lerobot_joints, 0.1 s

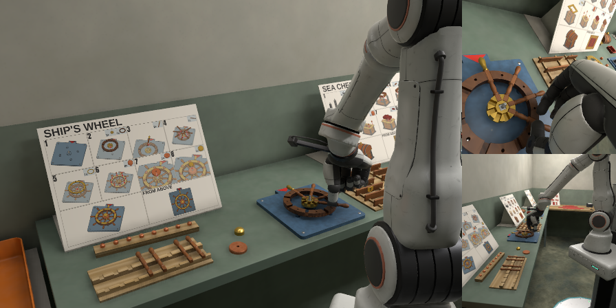R joints 61 3 134 -66 22 77, 260 -458 37, 0 0 -100, 1 -100 0, 2, tips 24 50 155, 25 84 157, 9 62 103, -14 58 93, -31 56 84. Torso joints 508. Base. Camera 81 583 603, 39 -84 -38, -91 -42 -1
{"j1.pos": 61.3, "j2.pos": 3.2, "j3.pos": 133.6, "j4.pos": -66.3, "j5.pos": 21.9, "j6.pos": 76.9, "grip.pos": 1, "thumb_x.pos": 24.1, "thumb_y.pos": 50.0, "thumb_z.pos": 154.6, "index_x.pos": 25.4, "index_y.pos": 84.2, "index_z.pos": 157.2, "middle_x.pos": 9.0, "middle_y.pos": 61.9, "middle_z.pos": 103.0, "ring_x.pos": -13.9, "ring_y.pos": 57.6, "ring_z.pos": 92.7, "little_x.pos": -30.6, "little_y.pos": 55.9, "little_z.pos": 83.5, "t1.pos": 508.2, "forward.pos": 0.0, "left.pos": 0.0, "turn_left.pos": 0.0}

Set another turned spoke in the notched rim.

{"j1.pos": 60.6, "j2.pos": -1.3, "j3.pos": 133.8, "j4.pos": -54.7, "j5.pos": 22.5, "j6.pos": 61.8, "grip.pos": 1, "thumb_x.pos": 24.2, "thumb_y.pos": 50.1, "thumb_z.pos": 154.6, "index_x.pos": 25.4, "index_y.pos": 83.9, "index_z.pos": 157.1, "middle_x.pos": 9.0, "middle_y.pos": 62.0, "middle_z.pos": 105.1, "ring_x.pos": -13.9, "ring_y.pos": 57.6, "ring_z.pos": 92.9, "little_x.pos": -30.4, "little_y.pos": 55.3, "little_z.pos": 84.1, "t1.pos": 508.3, "forward.pos": 0.0, "left.pos": 0.0, "turn_left.pos": 0.0}
